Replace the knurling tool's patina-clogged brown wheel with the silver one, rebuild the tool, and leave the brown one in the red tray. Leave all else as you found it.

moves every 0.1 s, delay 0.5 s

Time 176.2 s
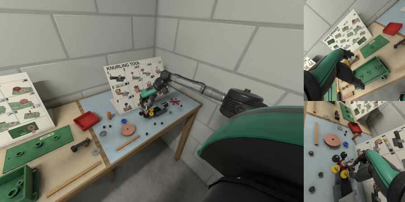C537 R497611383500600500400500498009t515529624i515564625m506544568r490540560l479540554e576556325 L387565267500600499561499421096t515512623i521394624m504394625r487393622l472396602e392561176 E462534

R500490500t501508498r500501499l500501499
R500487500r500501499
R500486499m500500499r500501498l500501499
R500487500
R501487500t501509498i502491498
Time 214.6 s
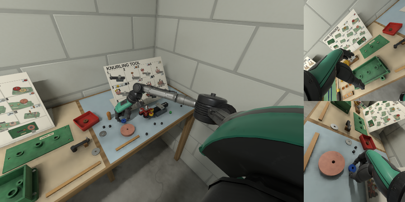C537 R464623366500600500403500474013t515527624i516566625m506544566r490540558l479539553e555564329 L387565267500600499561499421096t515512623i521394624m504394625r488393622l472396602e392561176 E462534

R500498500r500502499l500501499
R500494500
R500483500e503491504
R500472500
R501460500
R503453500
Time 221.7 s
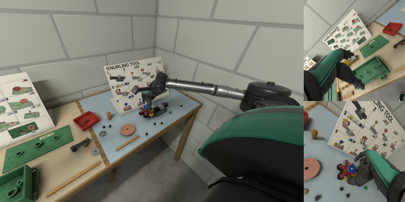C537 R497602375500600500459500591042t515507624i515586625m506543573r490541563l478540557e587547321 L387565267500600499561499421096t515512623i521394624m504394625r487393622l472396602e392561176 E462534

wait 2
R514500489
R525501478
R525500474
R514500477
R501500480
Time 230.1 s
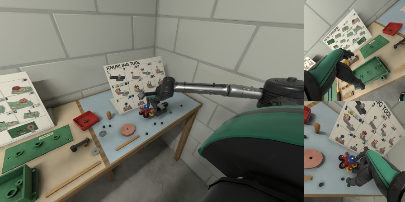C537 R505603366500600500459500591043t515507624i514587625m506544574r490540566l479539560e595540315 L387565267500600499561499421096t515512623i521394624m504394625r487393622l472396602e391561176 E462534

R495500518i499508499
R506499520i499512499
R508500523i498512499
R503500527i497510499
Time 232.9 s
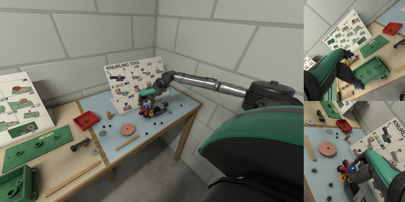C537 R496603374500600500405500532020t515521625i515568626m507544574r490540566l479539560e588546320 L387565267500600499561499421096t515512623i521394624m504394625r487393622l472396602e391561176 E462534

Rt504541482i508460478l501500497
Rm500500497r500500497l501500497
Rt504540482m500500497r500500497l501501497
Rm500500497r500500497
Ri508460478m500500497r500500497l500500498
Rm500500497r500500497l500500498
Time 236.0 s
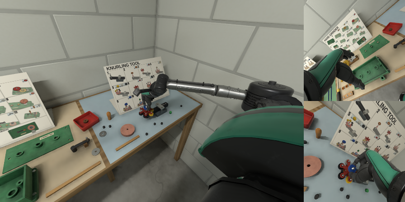C537 R496603374500600500459500591012t514527624i516564625m507545563r490543556l478542551e587547321 L387565267500600499561499421096t515512623i521394624m504394625r487393622l472396602e392561176 E462534

R501499500500507499500
R500499499500506500500
R500499500500499500500
hold
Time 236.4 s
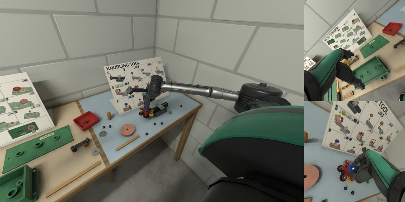C537 R496603374499600500479500598012t512527624i516564625m507545563r490543556l478542551e584549322 L387565267500600499561499421096t515512623i521394624m504394625r487393622l472396602e392561176 E462534

R501499500t512539482
hold
hold
R500499499500505500500
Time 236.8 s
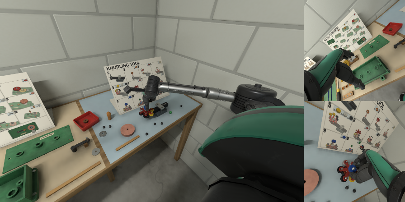C537 R496603374500600500486500599012t512527624i516563625m507545563r490543556l478542551e582550323 L387565267500600499561499421096t515512623i521394624m504394625r487393622l472396602e392561176 E462534

R500499499500510500500
R500500499500513500500
R500499500500513500500
hold
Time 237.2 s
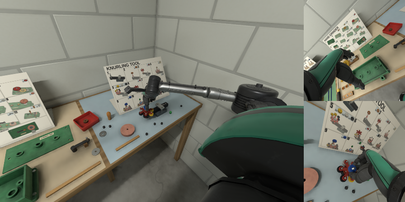C537 R497603375500600500484500599013t514527624i516563625m507545563r490543556l478542551e582550323 L387565267500600499561499421096t515512623i521394624m504394625r487393622l472396602e392561176 E462534

R500499499500504500500
hold
hold
Rt510531488i505469486
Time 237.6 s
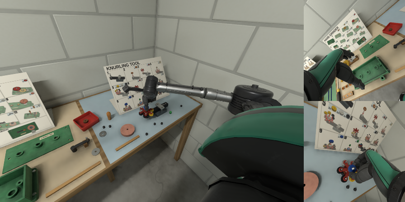C537 R497603374500600501497499600012t514527624i516564625m507545563r490543556l478542551e580551324 L387565267500600499561499421096t515512623i521394624m504394625r487393622l472396602e392561176 E462534

Rt503511498i501489497
Rt500499500i500501500
Rt500499500i500501500
Rt501499500i500501500
R500500500500500500500t501498500i500501500
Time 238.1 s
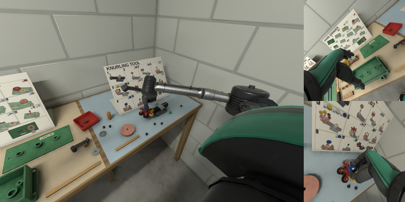C537 R496603374500600501502499600013t513526624i516564626m507545563r490543556l478542551e579552324 L387565267500600499561499421096t515512623i521394624m504394625r487393622l472396602e392561176 E462534

Rt501495500i500504500m500499502r500499501l500499501
Rt502494500i500508499m500499506r500498504l501498503
Rt501497500i499506499m500498507l500498505
Rt501499500m500499507r500498504
R500498500i499500500m499500506r500499505
R500489500t501501500l501500502
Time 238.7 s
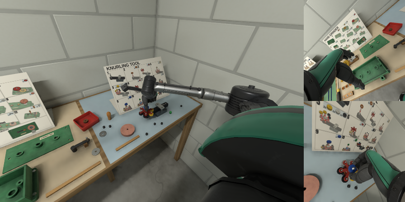C537 R496603374500600500502500600017t513524624i516567626m507545563r490543556l478542551e579553325 L387565267500600499561499421096t515512623i521394624m504394625r487393622l472396602e392561176 E462534

R500478500r500501503
R500474500r500500502l501500502
R500477500l500500502
R500485500
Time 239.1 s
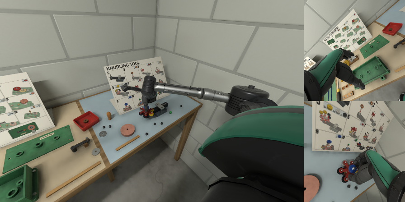C537 R496603374500600500503500600024t514519624i515574625m507543571r490540561l478539556e579553325 L387565267500600499561499421096t515512623i521394624m504394625r487393622l472396602e392561176 E462534

Rl500500501
hold
hold
Rt500499500i500501500
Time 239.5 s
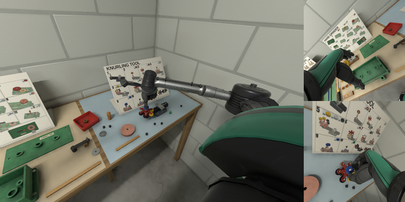C537 R496595375500600501503499600023t515520624i515574625m506543574r490540565l479539558e579550325 L387565267500600499561499421096t515512623i521394624m504394625r487393622l472396602e392561176 E462534

Rt500492502i500509502
Rt500481501i500521501
Rt500473499i500527498
Rt500476497i500521497
hold
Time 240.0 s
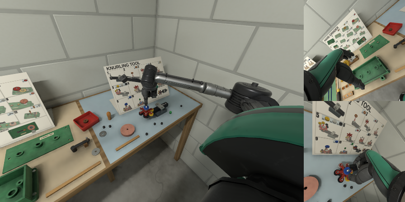C537 R496593375500600501503499600023t515520624i515574625m506543574r490540566l479539559e579550325 L387565267500600499561499421096t515512623i521394624m504394625r487393622l472396602e392561176 E462534

hold
hold
hold
R502502498500502500500t500510501i500495501
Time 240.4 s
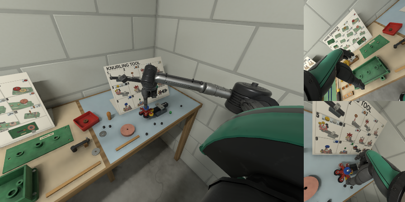C537 R496593375500600501503499600064t515494624i515602625m506543574r490540566l479539559e579550325 L387565267500600499561499421096t515512623i521394624m504394625r487393622l472396602e392561176 E462534

R505503496500504500500t500515501i500490501
R506504495500505500500t500515498i500488501
R506504495500506500500t500512492i500486494
R507506494500507500500t501513484i500487488
R508507493500508500500t501510486i501487484
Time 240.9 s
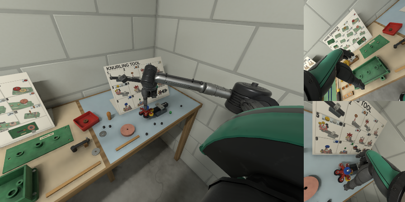C537 R496593374500600501503499600071t515488623i515605624m506543574r490540566l479539559e579550325 L387565267500600499561499421096t515512623i521394624m504394625r487393622l472396602e392561176 E462534

R509507492500509499500t501510490i502490488
R509507492500509499500t501511496i502490494
R509508493500509500500t500507499i501491499
R508508493499509500500t500503500i500495500
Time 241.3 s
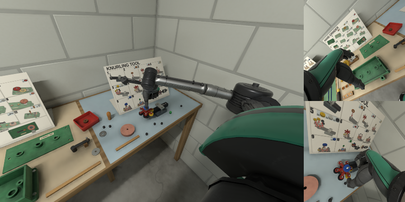C537 R499595372499600501512499599038t516511616i515584619m506543574r490540566l479539559e580551325 L387565267500600499561499421096t515512623i521394624m504394625r487393622l472396602e392561176 E462534

R508508493499509500500i500496500
R507508493500509500500
R507508494500509500500t500502500
R506509495500509499500t500501499i500498499
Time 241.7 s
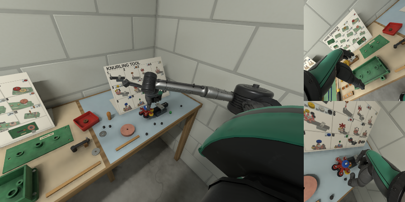C537 R503598369500600501524499597019t517523607i517571608m506543574r490540566l479539559e581551324 L387565267500600499561499421096t515512623i521394624m504394625r487393622l472396602e392561176 E462534

R506510495500509499500t500506498i501493498m500500498r500501498l500500499
R506511495500508500500t500500499i500499500m500500501r500500501l500500501
R505515496500505500500t501505499i501496499m500500499r500500499l500500499
R505520496t500500501i499503501m500500502r500500501l500500501e501501499
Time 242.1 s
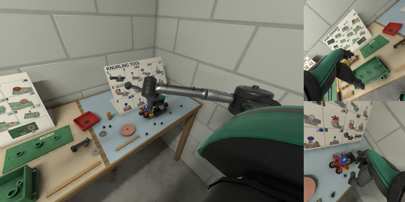C537 R506602366499600500537500593017t517524607i517567608m506543574r490540566l479539559e581552324 L387565267500600499561499421096t515512623i521394624m504394625r487393622l472396602e392561176 E462534

R505524496499501500500
R504523496t500498501i499503501
R503520497
R501515499
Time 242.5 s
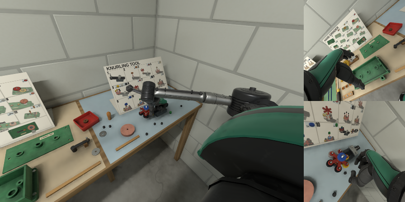C537 R508607365500600500546500589012t517527605i518564607m506543573r490540566l478539559e580554323 L387565267500600499561499421096t515512623i521394624m504394625r487393622l472396602e392561176 E462534

R500514500
R500512500
R500508499
hold
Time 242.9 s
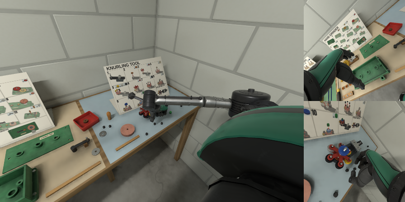C537 R510616363500600499547501588013t517527606i517567608m506543575r490540566l478539560e581555323 L387565267500600499561499421096t515512623i521394624m504394625r487393622l472396602e392561176 E462534

R500500500
hold
hold
hold
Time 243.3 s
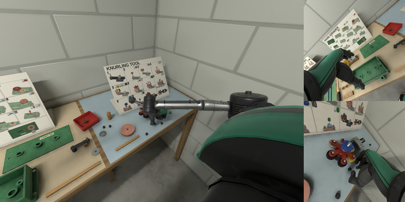C537 R510621363500600499547501588013t517527606i517567608m506543575r490540566l478539560e580557322 L387565267500600499561499421096t515512623i521394624m504394625r487393622l472396602e392561176 E462534

R501507500
R501514500t500503500i500497500
R501517500t501505500i501495500
R501514500501500500500i501495500
R500508500t500503500i500495500
R500503500i500495500
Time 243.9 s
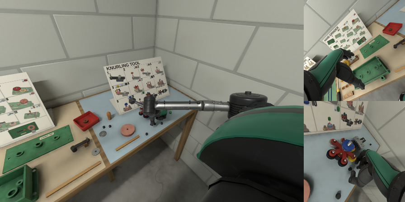C537 R510621363500600499547501588013t517527606i517567608m506543575r490540566l478539560e580557322 L387565267500600499561499421096t515512623i521394624m504394625r487393622l472396602e392561176 E462534

Rt500502500i501495500
Rt500502500i501495500
Rt500503500i501495500
Rt500500499i500499499
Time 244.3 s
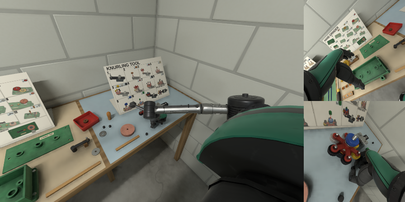C537 R510627363500600500547500588006t518531607i518562608m506543575r490540566l478539560e580559322 L387565267500600499561499421096t515512623i521394624m504394625r487393622l472396602e392561176 E462534

Rt500502498i500497497m500500498r500500498l501500498
Rm500500497r500500497
Rt501504498i501496498m500500497l501500497
Rm500500497r500500497
